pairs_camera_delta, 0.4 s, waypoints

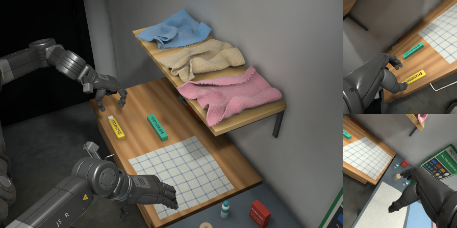R -61 223 913, 0 73 68, 89 -31 32, 96, tips 15 -12 123, 21 106 124, 4 106 125, -13 107 122, -28 104 102. L -207 -30 1315, 0 73 68, -89 31 -33, 50, tips 15 -15 124, 24 -79 125, 6 -79 126, -10 -40 66, -21 -39 60. Base. Camera 1771, -1 -73 -68

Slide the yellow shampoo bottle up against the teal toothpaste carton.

R: position x=+0 y=+0 z=+0 | L: position x=+1 y=+9 z=+8 grip=-8 thumb thumb_x=+0 thumb_y=-3 thumb_z=+0 index index_x=+0 index_y=+1 index_z=+0 middle middle_x=+0 middle_y=+1 middle_z=+0 ring ring_x=+0 ring_y=+0 ring_z=+1 little little_x=+1 little_y=+0 little_z=+0
